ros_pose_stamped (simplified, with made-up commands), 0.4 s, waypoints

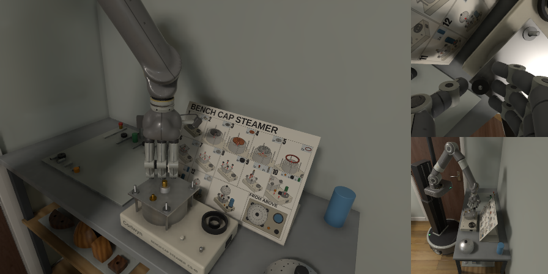R 526 37 940, 0 1 -100, -46 -89 -1, 35, tips 0 -30 175, 30 27 178, 0 29 178, -30 27 178. Base. Camera 282 -511 1342, 51 73 -45, 84 -54 7
pose: {position: {x: 0.5255, y: 0.0373, z: 0.9401}, orientation: {x: -0.972, y: 0.236, z: 0.000, w: 0.003}}
gripper: {position: 0.0349}
thumb: {thumb_x: 0.0000, thumb_y: -0.0296, thumb_z: 0.1754}
index: {index_x: 0.0303, index_y: 0.0266, index_z: 0.1780}
middle: {middle_x: 0.0000, middle_y: 0.0286, middle_z: 0.1784}
ring: {ring_x: -0.0303, ring_y: 0.0267, ring_z: 0.1780}
base: {forward: 0.0000, left: 0.0000, turn_left: 0.000}

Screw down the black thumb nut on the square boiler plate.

pose: {position: {x: 0.5248, y: 0.0358, z: 0.9466}, orientation: {x: -0.999, y: 0.039, z: 0.001, w: 0.002}}
gripper: {position: 0.0351}
thumb: {thumb_x: 0.0000, thumb_y: -0.0301, thumb_z: 0.1753}
index: {index_x: 0.0303, index_y: 0.0283, index_z: 0.1779}
middle: {middle_x: 0.0000, middle_y: 0.0283, middle_z: 0.1784}
ring: {ring_x: -0.0303, ring_y: 0.0280, ring_z: 0.1782}
base: {forward: -0.0001, left: 0.0000, turn_left: 0.000}
